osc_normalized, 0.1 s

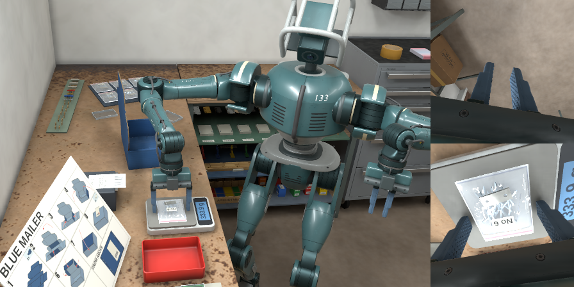R 480 -284 46, 14 9 -99, -52 85 0, 91. L 403 290 171, 20 0 -98, 1 100 0, 24. Base. Camera 1492 183 913, -82 -28 -50, -35 93 6

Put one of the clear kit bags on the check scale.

[-0.001, 0.000, 0.005, 0.000, 0.000, 0.000, -0.89, 0.000, 0.000, 0.000, 0.000, 0.000, 0.000, 0.55, 0.000, 0.000, 0.000]
